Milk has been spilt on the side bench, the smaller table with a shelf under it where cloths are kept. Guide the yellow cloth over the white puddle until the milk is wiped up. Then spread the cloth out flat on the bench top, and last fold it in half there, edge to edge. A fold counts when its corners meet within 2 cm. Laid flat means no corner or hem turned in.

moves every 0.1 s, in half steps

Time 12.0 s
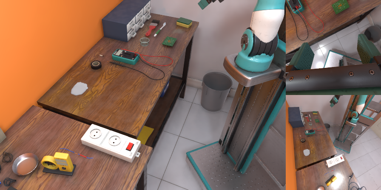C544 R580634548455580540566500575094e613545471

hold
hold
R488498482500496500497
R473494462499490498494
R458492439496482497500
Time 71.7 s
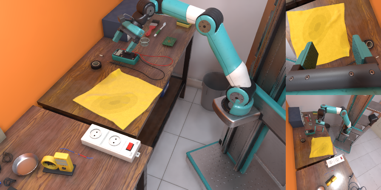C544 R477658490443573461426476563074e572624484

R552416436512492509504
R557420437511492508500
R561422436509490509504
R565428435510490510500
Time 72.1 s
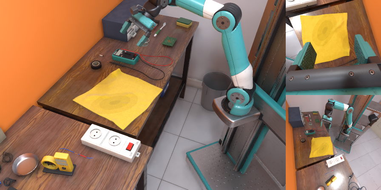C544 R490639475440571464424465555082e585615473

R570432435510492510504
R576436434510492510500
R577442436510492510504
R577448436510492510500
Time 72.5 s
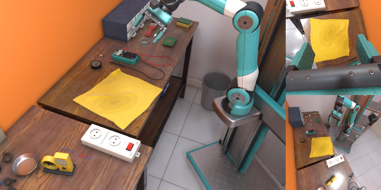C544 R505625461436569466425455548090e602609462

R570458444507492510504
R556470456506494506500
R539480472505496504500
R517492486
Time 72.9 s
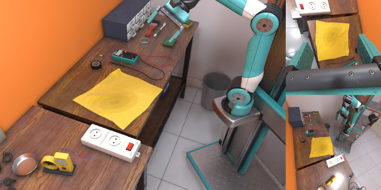C544 R517618452434567466426448542094e614608455

hold
hold
hold
R492516511497504499496
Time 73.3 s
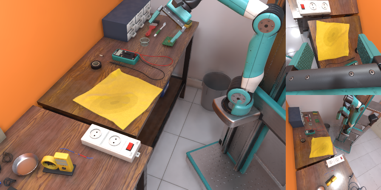C544 R518618451434567466426448542094e614608455

R480536522494510497489
R467556536491514496500
R458566545490518494493
R455576551489520492500
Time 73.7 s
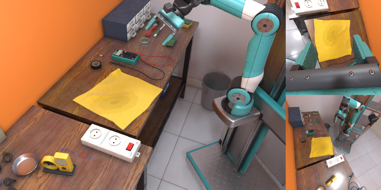C544 R512628458433567468428453551076e613608456

R453580552488522491492
R452580553489522492500
R453578552489520492492
R452580553487522493500
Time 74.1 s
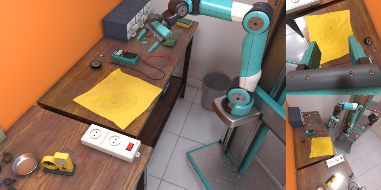C544 R502645469433569472434462565060e605609460

R453578552487522493493
R452580551487522493500
R452580553487520493492
R452580553489520492500
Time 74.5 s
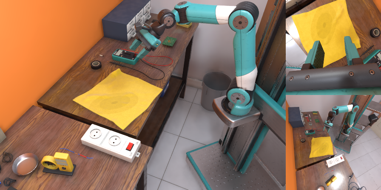C544 R493660478433570475442471576045e594611467

R453578552489522492493
R452580551487522493500
R452578551487520493492
R452582553486520491500
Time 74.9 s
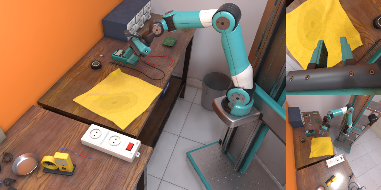C544 R482678490434572479454483587030e581617475

R453580552489522492492
R453578552489522492500
R452576551487520493494
R456574549487518493500
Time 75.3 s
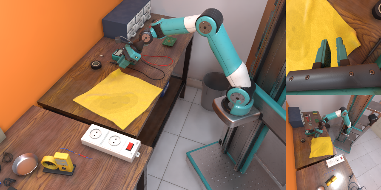C544 R472695501435574482467493594016e568626483

R463566541490516494500
R471548531494514497500
R482530521496510497500
R492514511
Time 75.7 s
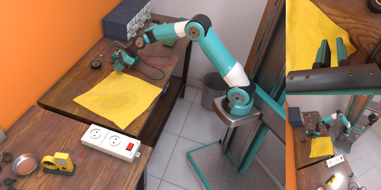C544 R465705508436575484476500597016e560635488

R497504504500502500503
hold
R499500498500500500495
hold
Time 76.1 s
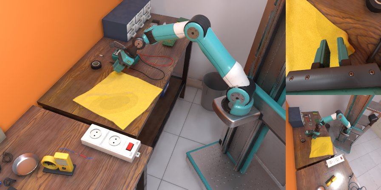C544 R465706509436575485477500597014e560635489

hold
hold
R501522497
R502544495
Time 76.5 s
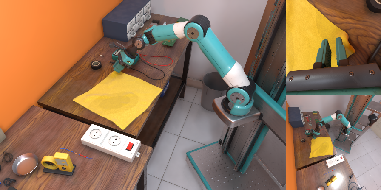C544 R465707508436575485477500597014e559636489

R501552493500498500500
R500540496
R501524497
hold
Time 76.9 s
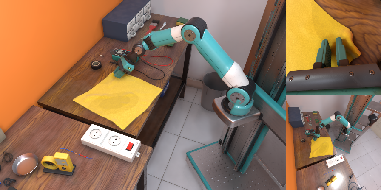C544 R465716507436575484476500597014e557638490

hold
hold
R504502491
R511502478
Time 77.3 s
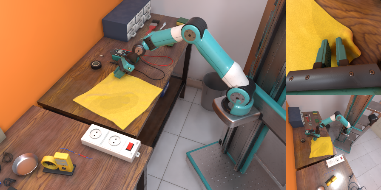C544 R465716507436575484476500597014e557638490

R516502471
R516502471
R513502477
hold
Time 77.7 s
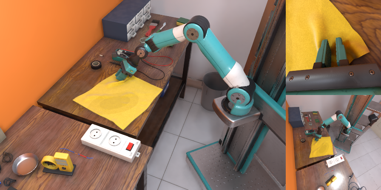C544 R468716502436575485476500597014e559635487

hold
hold
R496502505
R489502517
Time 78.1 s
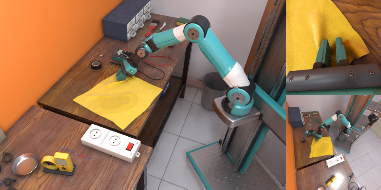C544 R468716501436575484476500597014e559635486

R483502527
R480502531
R481504528
R486504524
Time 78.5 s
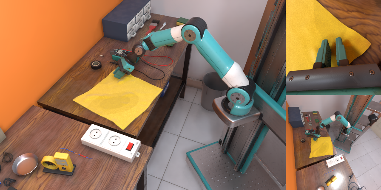C544 R465716507436575484476500597014e556639490

R491502516
R495504507
hold
hold
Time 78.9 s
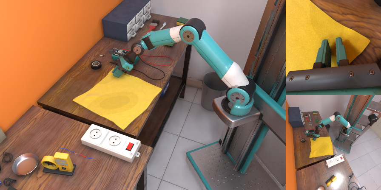C544 R463716509436575484476500597014e556640491

R500502500500500500531
R500500500
R500498500
R500494500
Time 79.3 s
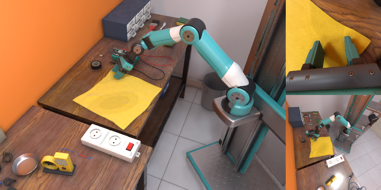C544 R463716509436575484476500597045e556640491

R500488500
R500478500500500500503
R500464500
R500448500500500500505
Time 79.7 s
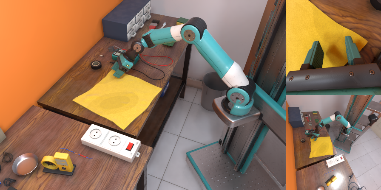C544 R463713509436575484476500597048e557638490

R502424492501496502500
R505408479502492504503
R509398466504488507500
R512400455505484509504
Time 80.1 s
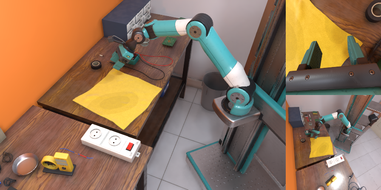C544 R464696506435574483472499596056e562632486

R516404450505480509500
R519404447505480509503
R525406446507480510500
R530408445507480510504
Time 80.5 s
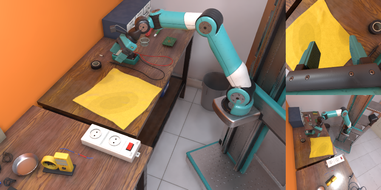C544 R468674495433570476459491591063e570624481

R534410445507478510500
R539412445509478509504
R543416445509480509500
R545418444511480508504
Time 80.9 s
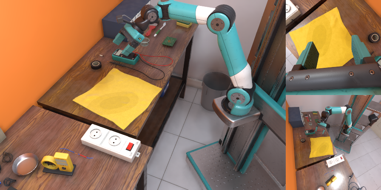C544 R477655483432568471447482583071e580617474

R549422444511480508500
R554422444514480509504
R558426444514480509500
R563430444514480509503
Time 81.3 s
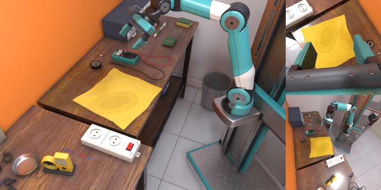C544 R487639471433566468437472572079e590612468

R567432443515480508500
R568436445515480508504
R573440445517480507500
R575444446518480508504
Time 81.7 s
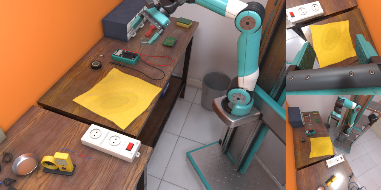C544 R502626460434566466430460559086e602609461

R575450450518482508500
R568460457517484507504
R554468466514488504500
R534482479508492502500
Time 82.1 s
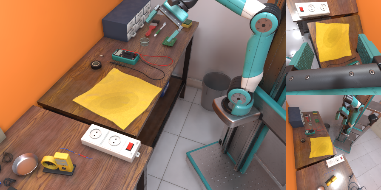C544 R516617451434567467426450545094e612608456

R518492491
hold
hold
hold
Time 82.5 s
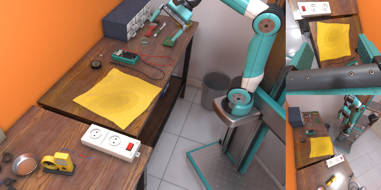C544 R518616450434567466426449543094e614608455

R491516512499502498500
R479534525495506496493
R465554540493508495500
R456564549490510494490
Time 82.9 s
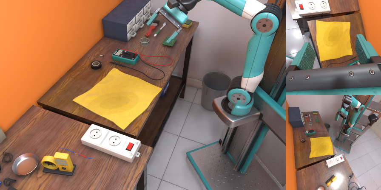C544 R514622454435568467426452547087e612608456

R451572556489510492500
R450574559489512492495
R450574559491512491500
R450576559491512491495
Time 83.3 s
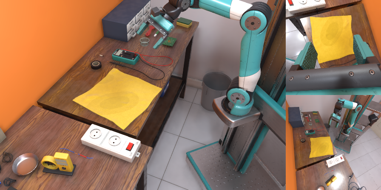C544 R504638466436569466428460556078e603609461

R449576557489512492500
R451574556489512492496
R448576560491512491500
R450574559491510491495
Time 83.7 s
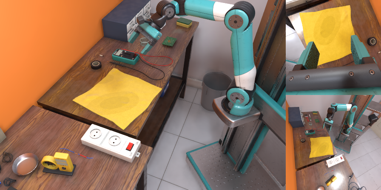C544 R493654478438570466430469565069e591612470

R449572557489512492500
R450576559489512492495
R449574557489512492500
R449574557491512491496
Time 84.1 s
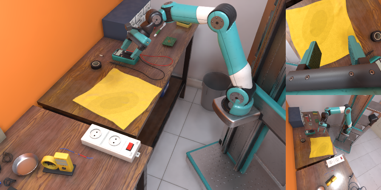C544 R482669490439571466434479572059e578619480

R449576557491512491500
R450574559489510492495
R450574559489512492500
R448576560489512492495
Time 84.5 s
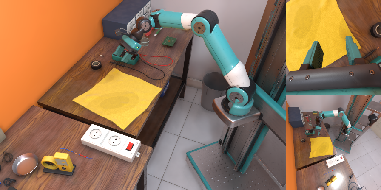C544 R472685503441573465439489579050e565632491

R449576557492512493500
R452574555492510493497
R458572548492510493500
R466572539493508495500
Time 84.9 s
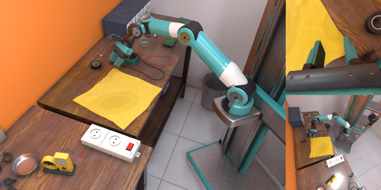C544 R463698513443574464444496583042e554650502

R478568523
R490564510497502499500
R496554502
R498540501
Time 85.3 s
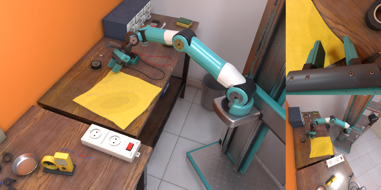C544 R459714517443574464447501585042e550660505

R500518500
hold
hold
hold
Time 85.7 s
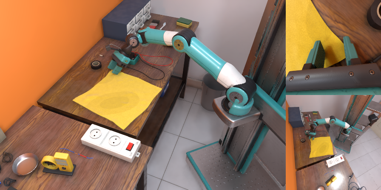C544 R459716517443573464447500585042e550660505

hold
hold
R500504500500500500490
R500504500500500500490
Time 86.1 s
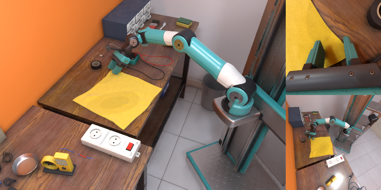C544 R459716517443573464447500585042e550660505

R500502500500500500490
hold
R500504500
hold
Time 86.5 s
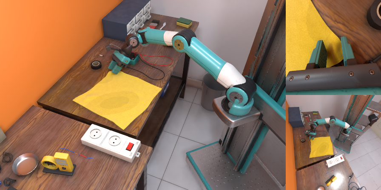C544 R459716517442573464447500585033e550660505

R500502500502500499490
hold
R500504500
R500504500500500500497
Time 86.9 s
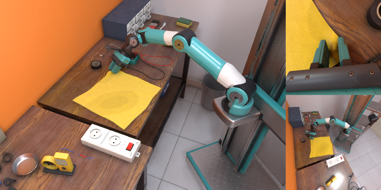C544 R459716517442574464447499585022e550660505

hold
R500502500
R500502500499500498490
R500502500499500498490
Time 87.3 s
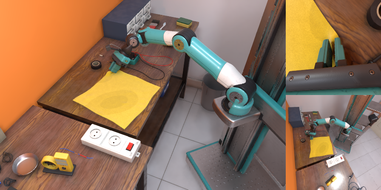C544 R459716517443573464447500585009e550660505

R500504500500500500495
R500504500500500500495
hold
hold
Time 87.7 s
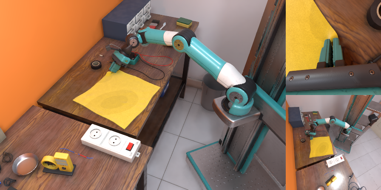C544 R459716517443573464447500585005e550661505

hold
hold
R509484495
R516462491500496500500
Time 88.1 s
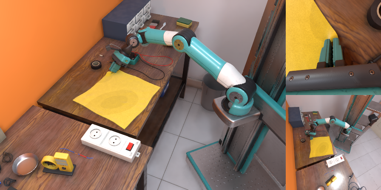C544 R459715517443574464447500585005e551659505

R526440486502494499500
R534434479502492499500
R542430473502490499500
R550438471501488497500
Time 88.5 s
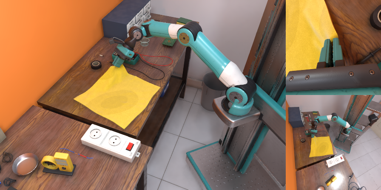C544 R466702513445574462442499582005e556648502

R557448467503486496500
R563456461503484496500
R569466456503482496500
R572480457503482496500
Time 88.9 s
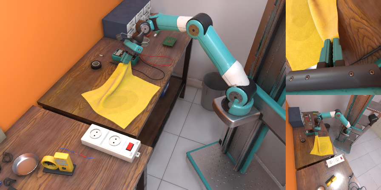C544 R478693505451576457434499575005e564636496

R576496455503480496500
R574512456503480496500
R572526457503482496500
R567538459503484496500
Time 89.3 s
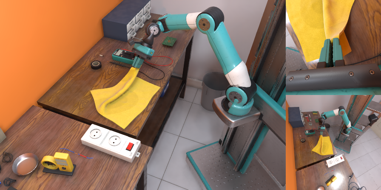C544 R494694496458578453425499566004e573626490

R556546465503486496500
R547548473503488496500
R533538480501490497500
R522526486
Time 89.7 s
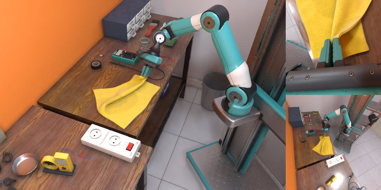C544 R504703490463579451420500559004e576624488

R511512494
hold
hold
R500500500502498499500
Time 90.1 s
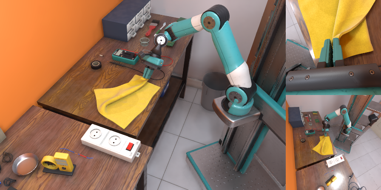C544 R505705489464579450419500559004e576624488

hold
hold
hold
R506512494
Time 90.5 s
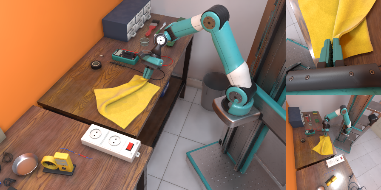C544 R505705489464579451419500558004e576624488

R510524490
R513534486
R514534488
R512530489
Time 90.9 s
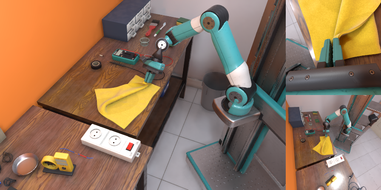C544 R507711487464579451419500558004e575624488

R508520493
R503512496
R502504499
hold
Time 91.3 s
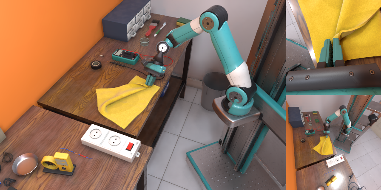C544 R508714486464579451419500558005e575624488

hold
R500500500500500500540
hold
R500498500
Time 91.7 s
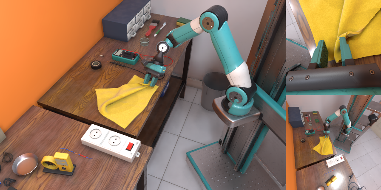C544 R508714486464579451419500558039e575624488

R500494500
R500486500
R500478500500500500505
R500464500
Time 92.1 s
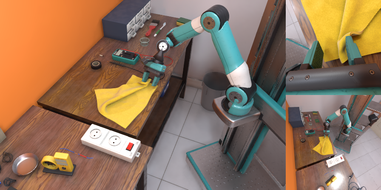C544 R508711486464579451419500558050e576623487

R499448498500500500505
R493426492502500504500
R487410484504498507505
R483400473507494510500
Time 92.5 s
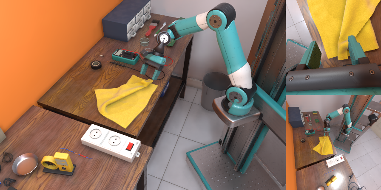C544 R507697485463579452419497558060e581619482

R481400465508494511505
R483400457508494514500
R487402455509494516505
R494400451509494516500
